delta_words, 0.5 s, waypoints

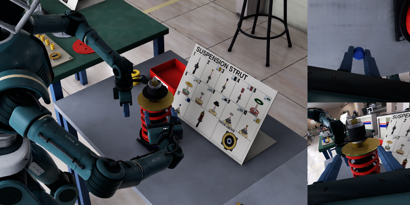R -24 1051 1249, -16 0 99, 99 0 16, 80. L -161 1212 1460, -1 100 1, 11 1 -99, 23. Base. Camera 2022, -3 63 78, 100 4 0

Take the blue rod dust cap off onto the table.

R right 0 L left 4 down 58 away 2 tipaway 0 close 9
